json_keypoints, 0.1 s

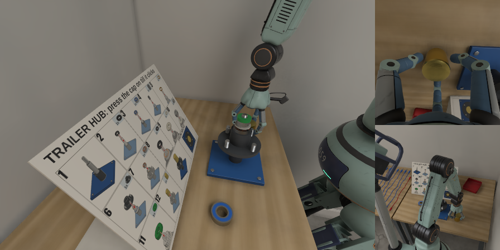R 298 -102 45, 1 0 -100, 47 88 0, 64, tips 0 -41 146, 32 19 146, -36 21 146. Base. Camera 412 484 418, 17 -81 -56, -98 -21 1
{"arm": {"points": [297.4, -101.2, 164.7, 278.6, -138.5, 44.7, 318.3, -65.0, 44.7], "thumb": [0.0, -40.8, 145.7], "index": [31.7, 19.3, 146.1], "middle": [-36.0, 20.5, 146.3]}, "base": [0.0, 0.0, 0.000]}

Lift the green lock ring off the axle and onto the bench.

{"arm": {"points": [297.4, -101.2, 164.7, 276.9, -141.6, 44.7, 319.9, -61.9, 44.7], "thumb": [0.0, -43.3, 146.7], "index": [37.2, 22.0, 146.0], "middle": [-37.6, 21.7, 146.2]}, "base": [-0.1, 0.0, 0.000]}
